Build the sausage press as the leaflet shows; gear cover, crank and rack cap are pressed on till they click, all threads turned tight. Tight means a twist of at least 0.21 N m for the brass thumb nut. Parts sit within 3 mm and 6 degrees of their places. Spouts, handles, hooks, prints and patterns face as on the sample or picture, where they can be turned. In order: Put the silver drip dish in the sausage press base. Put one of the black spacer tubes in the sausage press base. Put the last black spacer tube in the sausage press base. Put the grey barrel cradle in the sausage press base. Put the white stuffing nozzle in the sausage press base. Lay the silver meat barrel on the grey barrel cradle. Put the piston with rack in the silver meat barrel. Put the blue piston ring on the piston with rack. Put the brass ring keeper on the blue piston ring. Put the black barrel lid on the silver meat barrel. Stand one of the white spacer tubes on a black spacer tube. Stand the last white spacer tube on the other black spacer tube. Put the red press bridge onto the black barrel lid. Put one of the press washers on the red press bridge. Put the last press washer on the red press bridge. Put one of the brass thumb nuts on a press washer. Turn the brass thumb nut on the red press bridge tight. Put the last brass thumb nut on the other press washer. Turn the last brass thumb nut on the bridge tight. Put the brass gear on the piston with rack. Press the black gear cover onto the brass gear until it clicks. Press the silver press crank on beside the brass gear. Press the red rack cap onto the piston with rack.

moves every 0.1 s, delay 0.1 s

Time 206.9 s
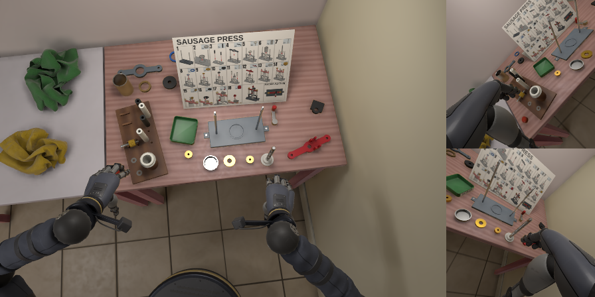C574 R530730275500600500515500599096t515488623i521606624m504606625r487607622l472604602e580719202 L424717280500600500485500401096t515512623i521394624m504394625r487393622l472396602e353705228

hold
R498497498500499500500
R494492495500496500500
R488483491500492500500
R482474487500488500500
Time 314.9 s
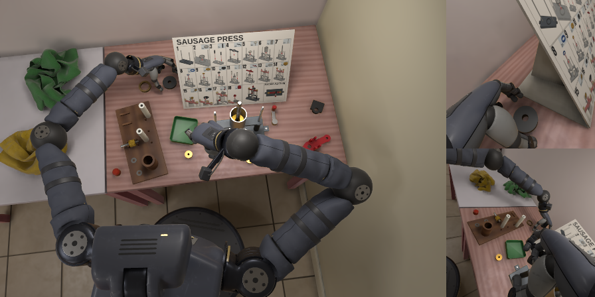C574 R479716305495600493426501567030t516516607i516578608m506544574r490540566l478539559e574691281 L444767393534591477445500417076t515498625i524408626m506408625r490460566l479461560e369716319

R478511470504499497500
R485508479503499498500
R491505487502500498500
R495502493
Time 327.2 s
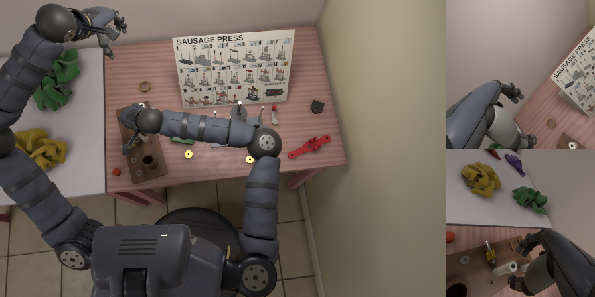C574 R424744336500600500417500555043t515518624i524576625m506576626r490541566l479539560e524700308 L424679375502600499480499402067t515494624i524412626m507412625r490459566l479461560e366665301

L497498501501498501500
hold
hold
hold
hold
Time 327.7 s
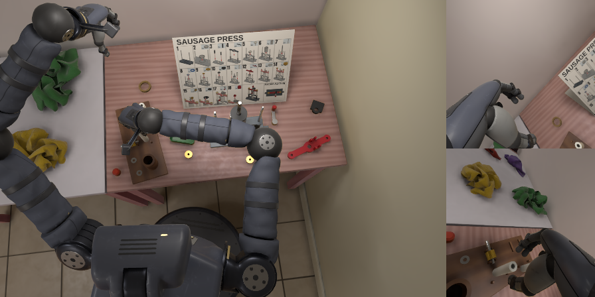C574 R424744336500600500417500555043t515518624i524576625m506576626r490541566l479539560e524700308 L421678376500600500484500401067t515494624i524412626m507412625r490459566l479461560e366664300

hold
L501500499
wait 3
R500504500t500506500i500495500m500495500
R500509500
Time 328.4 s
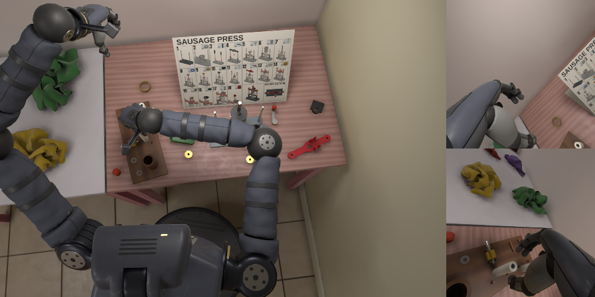C574 R424744336500600500417500555043t515518624i524576625m506576626r490541566l479539560e524700308 L422678376500600500484500401067t515494624i524412626m507412625r490459566l479461560e366664300

R500514500i500495500m500495500
R500516500t500504500i500494500m500494500
R500513500t500504500i500495500m500495500
R500509500t500504500i500494500m500494500
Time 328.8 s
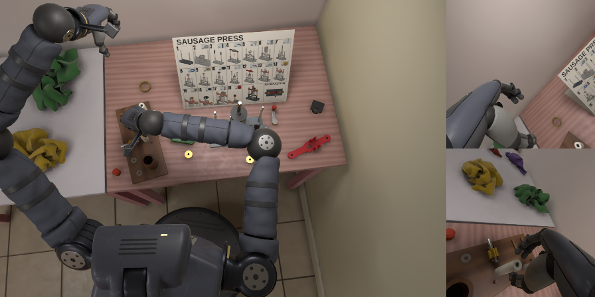C574 R424750336500600500417500555029t515524624i524569626m506569626r490541566l479539560e524704309 L422678376500600500484500401067t515494624i524412626m507412625r490459566l479461560e366664300

Rt500504500i500494500m500494500
R500501500t500504500i500494500m500494500
Rt500505500i500494500m500494500
Rt500505500i500494500m500494500
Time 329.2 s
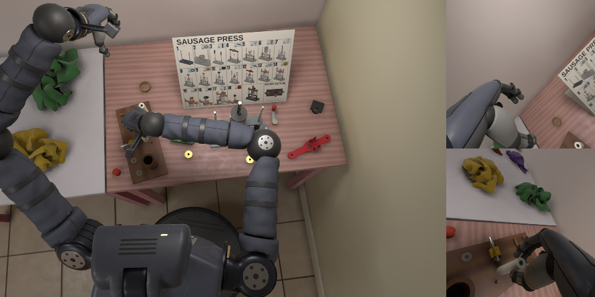C574 R424752336500600500417500555019t515528625i524562626m506562626r490541566l479539560e524705309 L422678376500600500484500401067t515494624i524412626m507412625r490459566l479461560e366664300

Rt500502500i500494500m500494500
Rt500504499i499498499m500498499
Rt501510497i499497498m500497498r500500498l500500498
R500499500t501516495i499495498m500496497r500500497
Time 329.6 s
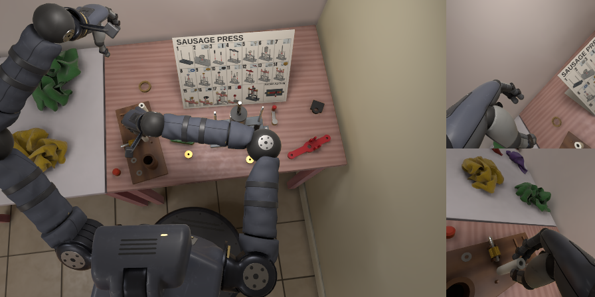C574 R424751336500600500417500555013t515529625i524558626m506558626r490541566l479539560e524705309 L422678376500600500484500401067t515494624i524412626m507412625r490459566l479461560e366664300

R500492500t501516495i499493498m500494497l501500497
R502484500i498491497m500492496r500500497
R509477500r500500497l501501497
R518473501e516484496
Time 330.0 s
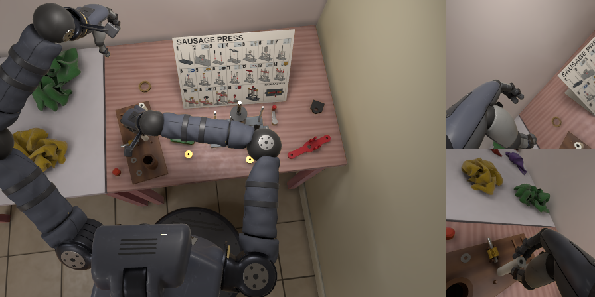C574 R424748336500600500417500555011t515532624i524559626m506559626r490540563l479539557e524703309 L422678376500600500484500401067t515494624i524412626m507412625r490459566l479461560e366664300

R529468503t502514496r500500497l500500498
R537465503l500500498
R540464503r499500497l500500498
R541463503
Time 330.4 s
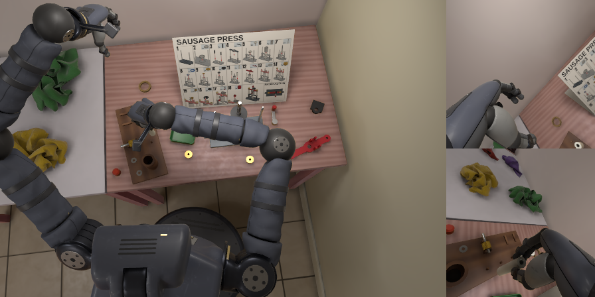C574 R436735337500600501417499555011t515532624i524558626m506558625r491540560l479540554e534697306 L422678376500600500484500401067t515494624i524412626m507412625r490459566l479461560e366664300

R541463504r500501498l500501498
R541463504e529486486
R541463504
R541463504m499493497r499501499l500501499
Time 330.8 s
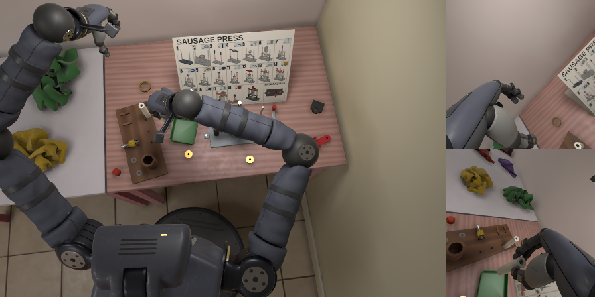C574 R455718338500600501417499555011t515532624i524558626m506558625r490541557l479541551e550690299 L422678376500600500484500401067t515494624i524412626m507412625r490459566l479461560e366664300

R541463504
R541463503
R540464503r500502499
R538468503
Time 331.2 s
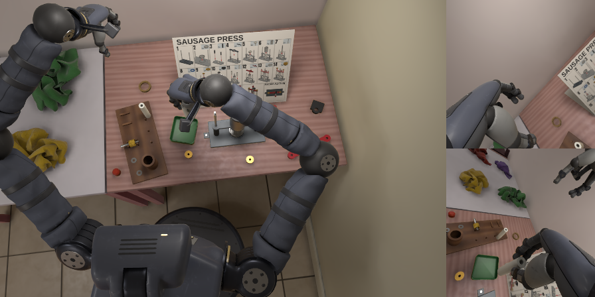C574 R471704339499600501417499555011t515532624i524558626m506558625r490542556l478542551e557688294 L422678376500600500484500401067t515494624i524412626m507412625r490459566l479461560e366664300

R534475504e511490489
R529485504
R521495503
R514502502499500500500
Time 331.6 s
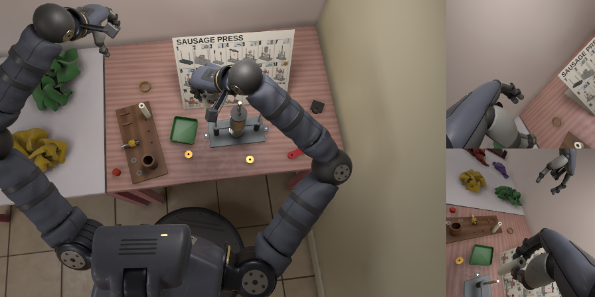C574 R487693341500600501417499555011t515532624i524558626m506558625r490543556l478542551e564685289 L422678376500600500484500401067t515494624i524412626m507412625r490459566l479461560e366664300

R507503502
hold
hold
hold
